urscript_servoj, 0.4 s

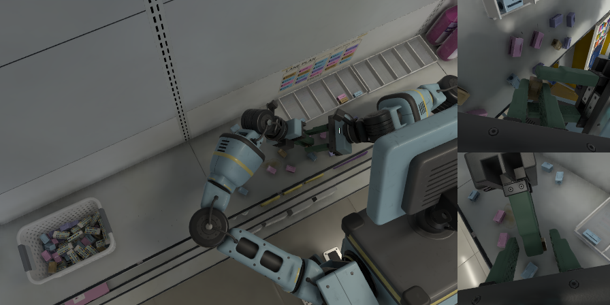R joints 105 23 -71 123 -119 68 -141, 437 75 1077, 37 66 -65, 87 -49 -1, 44. L joints 120 43 -91 99 -40 71 20, 439 80 1071, -36 -67 -64, -32 -56 76, 16. Torso joints 427. Base. Camera 177 485 2136, 30 -16 -94, -44 -90 1
servoj([1.8296, 0.4036, -1.2320, 2.1429, -2.0763, 1.1878, -2.4595]) # right
rq_move(154) # right
servoj([2.0999, 0.7558, -1.5819, 1.7345, -0.6898, 1.2374, 0.3507]) # left
rq_move(219) # left
set_torso([0.427])
set_base([0.000, 0.000, 0.0000])

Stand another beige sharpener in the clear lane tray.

rq_move(202) # right
servoj([2.1004, 0.7562, -1.5819, 1.7356, -0.6908, 1.2367, 0.3510]) # left
rq_move(228) # left
set_base([0.000, 0.000, 0.0001])
